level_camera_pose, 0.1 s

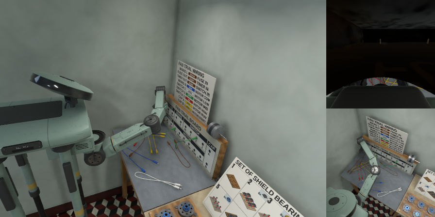R 61 768 1328, 18 98 9, 41 0 -91, 36. Base. Camera 867, 3 46 89, 100 -7 0
R515692582518598509541500409036 B500500500

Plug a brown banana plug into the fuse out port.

R514680581518598508540500408041
